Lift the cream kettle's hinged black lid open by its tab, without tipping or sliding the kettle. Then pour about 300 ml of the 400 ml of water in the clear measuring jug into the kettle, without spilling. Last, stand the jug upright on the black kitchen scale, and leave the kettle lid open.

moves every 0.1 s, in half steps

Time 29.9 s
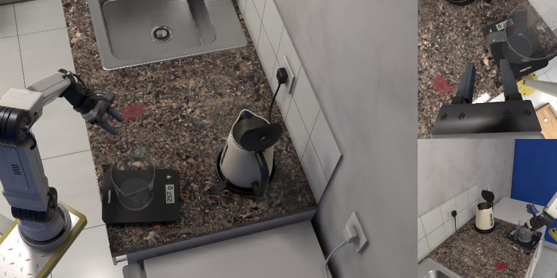C559 R458846470569569480476497403035

hold
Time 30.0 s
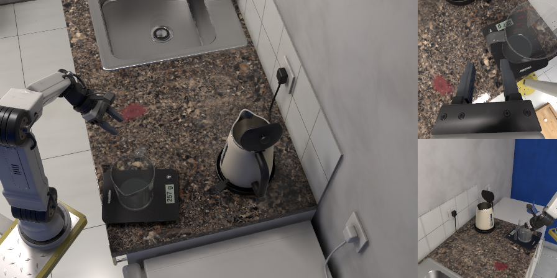C559 R458846470569569480476497403035

done
